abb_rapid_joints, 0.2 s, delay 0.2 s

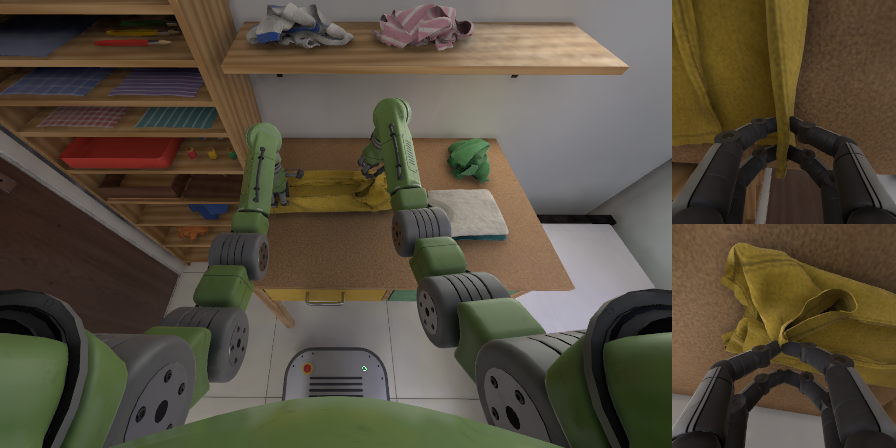R joints -6 41 19 48 42 -118 -63, 710 -121 904, 21 7 -97, -32 95 0, 0, tips 18 -9 144, 18 5 143, -18 5 142, -18 -5 143. L joints -1 24 37 44 49 -133 53, 618 186 855, 0 0 -100, -100 -5 0, 0, tips 19 8 144, 18 -6 144, -18 -8 144, -18 7 144. Torso joints 680. Base. Head 0 57. Camera 105 0 1513, 54 0 -84, 0 -100 0
T_ROB_R: MoveAbsJ [-5.8,41.3,19.1,48.1,42.5,-117.7,-62.9], vmax, fine, tool0;
T_ROB_R: g_MoveTo 0.0;
T_ROB_R: Set_thumb [18.1,-9.0,144.5];
T_ROB_R: Set_index [18.4,5.3,142.8];
T_ROB_R: Set_middle [-18.4,4.5,142.5];
T_ROB_R: Set_ring [-18.4,-5.2,142.6];
T_ROB_L: MoveAbsJ [-1.3,23.7,37.4,44.2,49.1,-133.4,53.2], vmax, fine, tool0;
T_ROB_L: g_MoveTo 0.0;
T_ROB_L: Set_thumb [18.5,8.3,144.4];
T_ROB_L: Set_index [18.4,-6.2,143.7];
T_ROB_L: Set_middle [-18.4,-7.7,144.4];
T_ROB_L: Set_ring [-18.4,7.4,143.6];
Set_torso [680.1];
Set_base [0.0,0.0,0.0];
Set_head [0.0,57.3];

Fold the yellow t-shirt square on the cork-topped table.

T_ROB_R: MoveAbsJ [-5.4,49.8,10.9,40.2,38.5,-109.4,-71.6], vmax, fine, tool0;
T_ROB_R: Set_thumb [18.1,11.3,133.3];
T_ROB_R: Set_index [18.4,-21.2,126.5];
T_ROB_R: Set_middle [-18.4,-21.3,126.4];
T_ROB_R: Set_ring [-18.4,20.9,126.5];
T_ROB_L: MoveAbsJ [-1.1,30.9,30.7,40.7,45.4,-127.7,47.6], vmax, fine, tool0;
T_ROB_L: g_MoveTo 0.5;
T_ROB_L: Set_thumb [18.5,-12.3,132.5];
T_ROB_L: Set_index [18.4,21.7,125.7];
T_ROB_L: Set_middle [-18.4,22.5,125.4];
T_ROB_L: Set_ring [-18.4,-20.9,126.9];
